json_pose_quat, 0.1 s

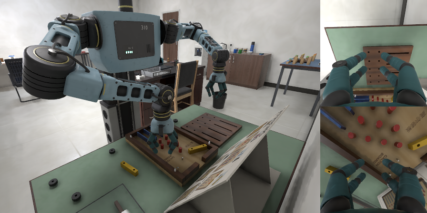R 360 -81 857, 2 1 -100, 75 66 2, 38, tips 19 -27 131, 19 27 131, -19 27 131, -19 -27 131. L 288 413 929, 0 0 -100, 100 -3 0, 30, tips 18 23 131, 19 -23 131, -19 -23 131, -19 23 131. Base. Camera 722 -417 1256, -68 61 -41, 67 74 -2
{"right": {"position": [0.360, -0.081, 0.857], "rotation": [0.004, 0.415, 0.910, 0.009], "gripper": 0.038, "thumb": [0.019, -0.027, 0.131], "index": [0.019, 0.027, 0.131], "middle": [-0.019, 0.027, 0.131], "ring": [-0.019, -0.027, 0.131]}, "left": {"position": [0.288, 0.413, 0.929], "rotation": [0.002, 0.719, 0.695, 0.000], "gripper": 0.030, "thumb": [0.018, 0.023, 0.131], "index": [0.019, -0.023, 0.131], "middle": [-0.019, -0.023, 0.131], "ring": [-0.019, 0.023, 0.131]}, "base": [0.000, 0.000, 0.000]}

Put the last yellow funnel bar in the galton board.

{"right": {"position": [0.331, -0.140, 0.856], "rotation": [0.003, 0.208, 0.978, 0.003], "thumb": [0.019, -0.028, 0.131], "index": [0.019, 0.028, 0.131], "ring": [-0.019, -0.028, 0.131]}, "left": {"rotation": [0.001, 0.719, 0.695, 0.000], "index": [0.019, -0.024, 0.132], "middle": [-0.019, -0.024, 0.131]}}
